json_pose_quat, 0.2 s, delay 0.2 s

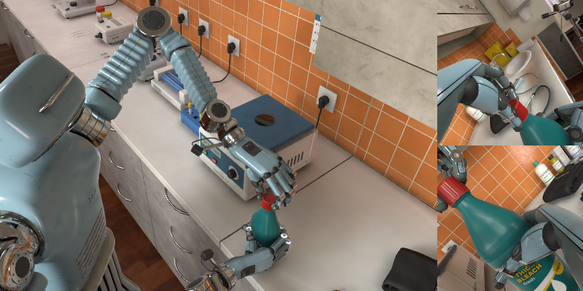R 503 145 129, -18 98 -11, 98 18 1, 69, tips 16 49 128, 24 133 128, 6 135 127, -12 137 122, -27 151 107. L 512 138 264, 17 -12 -98, -80 56 -21, 31, tips 16 -66 127, 25 -113 127, 6 -113 127, -11 -109 123, -28 -112 106. Camera 470 -483 972, -10 75 -66, 99 14 0
{"right": {"position": [0.503, 0.145, 0.129], "rotation": [0.511, -0.475, -0.572, -0.431], "gripper": 0.069, "thumb": [0.016, 0.049, 0.128], "index": [0.024, 0.133, 0.128], "middle": [0.006, 0.135, 0.127], "ring": [-0.012, 0.137, 0.122], "little": [-0.027, 0.151, 0.107]}, "left": {"position": [0.512, 0.138, 0.264], "rotation": [0.048, -0.460, 0.881, -0.095], "gripper": 0.031, "thumb": [0.016, -0.066, 0.127], "index": [0.025, -0.113, 0.127], "middle": [0.006, -0.113, 0.127], "ring": [-0.011, -0.109, 0.123], "little": [-0.028, -0.112, 0.106]}}

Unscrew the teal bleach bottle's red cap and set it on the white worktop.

{"right": {"rotation": [0.512, -0.476, -0.570, -0.430], "gripper": 0.054, "thumb": [0.016, 0.065, 0.128], "index": [0.024, 0.117, 0.128], "middle": [0.006, 0.125, 0.126], "ring": [-0.011, 0.132, 0.123], "little": [-0.027, 0.150, 0.108]}, "left": {"position": [0.511, 0.136, 0.263], "rotation": [0.069, -0.678, 0.728, -0.077], "gripper": 0.015, "thumb": [0.017, -0.076, 0.125], "index": [0.024, -0.103, 0.126], "middle": [0.006, -0.107, 0.126], "ring": [-0.012, -0.105, 0.123], "little": [-0.027, -0.108, 0.106]}}
